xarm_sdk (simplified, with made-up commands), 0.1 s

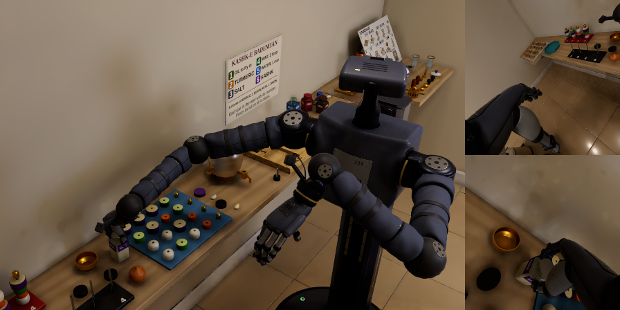R 566 -571 83, -9 1 -100, -13 -99 0, 44, tips 15 17 124, 23 76 125, 6 76 125, -10 40 60, -21 40 54. L 546 15 367, 0 0 -100, -93 37 0, 96, tips 15 12 123, 21 -106 124, 4 -106 125, -13 -107 122, -28 -104 102. Base. Camera 1338 464 1192, -68 -50 -53, -60 80 1
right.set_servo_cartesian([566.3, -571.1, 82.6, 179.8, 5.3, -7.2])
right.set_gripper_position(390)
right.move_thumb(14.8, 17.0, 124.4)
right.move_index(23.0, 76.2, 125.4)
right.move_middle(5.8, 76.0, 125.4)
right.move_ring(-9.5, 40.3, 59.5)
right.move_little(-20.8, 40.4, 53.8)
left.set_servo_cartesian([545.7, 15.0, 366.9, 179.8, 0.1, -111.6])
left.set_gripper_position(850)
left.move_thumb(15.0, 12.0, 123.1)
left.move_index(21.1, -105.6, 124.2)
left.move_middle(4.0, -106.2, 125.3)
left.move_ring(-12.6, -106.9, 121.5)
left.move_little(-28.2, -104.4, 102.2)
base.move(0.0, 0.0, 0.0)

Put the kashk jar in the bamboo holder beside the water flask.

right.set_servo_cartesian([563.5, -572.3, 103.3, 179.8, 5.3, -6.7])
right.set_gripper_position(258)
right.move_thumb(17.1, 48.5, 116.1)
right.move_index(21.7, 60.0, 122.3)
right.move_middle(5.4, 60.0, 120.9)
right.move_ring(-9.5, 41.3, 56.5)
right.move_little(-20.8, 40.4, 51.8)
left.set_servo_cartesian([545.5, 15.2, 367.0, 179.8, 0.1, -111.5])
base.move(0.1, 0.0, 0.0)
